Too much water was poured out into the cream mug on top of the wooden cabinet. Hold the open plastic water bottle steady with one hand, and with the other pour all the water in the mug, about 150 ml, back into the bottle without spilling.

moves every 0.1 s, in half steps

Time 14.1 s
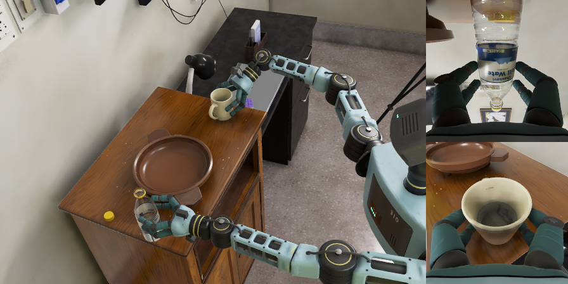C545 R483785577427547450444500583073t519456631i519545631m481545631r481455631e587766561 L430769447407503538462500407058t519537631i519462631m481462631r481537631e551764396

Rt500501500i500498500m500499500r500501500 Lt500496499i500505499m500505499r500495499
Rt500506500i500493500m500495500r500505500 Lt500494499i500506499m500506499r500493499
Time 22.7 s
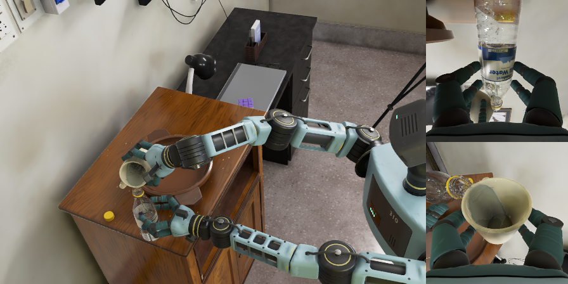C545 R426737465424556534456418536068t519458631i519543631m481542631r481458631e526735488 L430769447407503538462500407049t519533631i519467631m481466631r481533631e552764396

R504492499508496500500
R504492499508496500500
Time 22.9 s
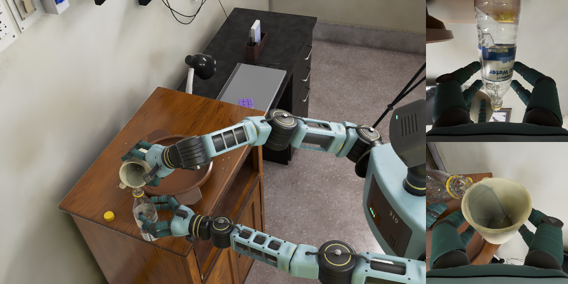C545 R426737465424555534455417533068t519458631i519543631m481542631r481458631e526735488 L430769447407503538462500407049t519532631i519467631m481466631r481533631e552764396

R504492499508498500500
R503494497508498500500
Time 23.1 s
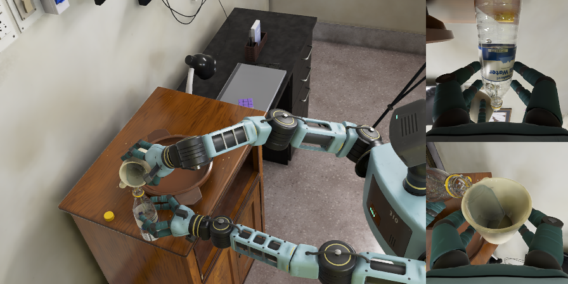C545 R426737465423554535455416531068t519458631i519543631m481542631r481458631e526735488 L430769447407503538462500407049t519532631i519467631m481466631r481533631e552764396

R503494497508496500500
R503494497508496500500
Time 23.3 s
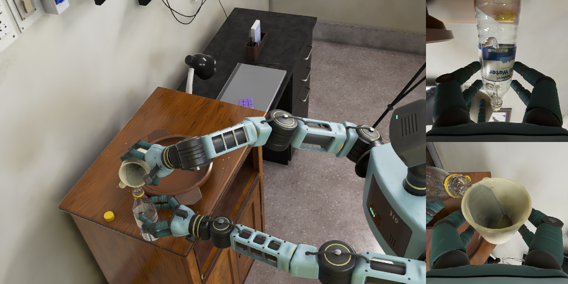C545 R426736464423553536455416528068t519458631i519543631m481542631r481458631e526735487 L430769447407503538462500407049t519532631i519467631m481466631r481533631e552764396

R505494497508496500500
R505494497508496500500
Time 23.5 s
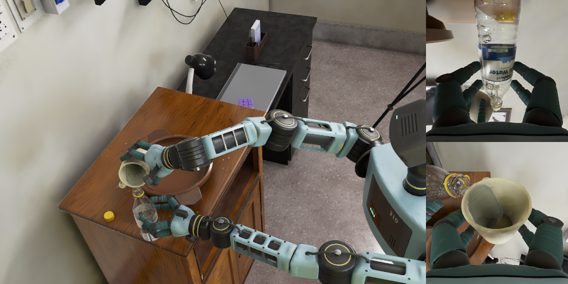C545 R426736464423552536454415526068t519458631i519543631m481542631r481458631e526735487 L430769447407503538462500407049t519532631i519467631m481466631r481533631e552764396

R506492495510496501500
R503492497510496501500
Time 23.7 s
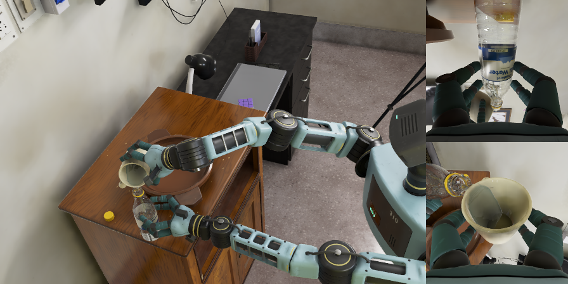C545 R426736464422552536454414523068t519458631i519543631m481542631r481458631e526735487 L430769447407503538462500407049t519532631i519467631m481466631r481533631e552764396

R504492495510496501500
R503492497510496501500
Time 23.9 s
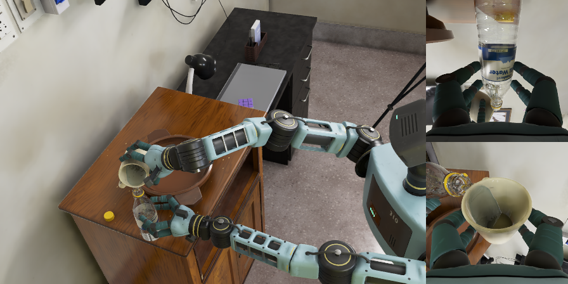C545 R425735464422550537454414520068t519458631i519543631m481542631r481458631e526735487 L430769447407503538462500407049t519532631i519467631m481466631r481533631e552764396

R503492497510496501500
R503492497512496501500
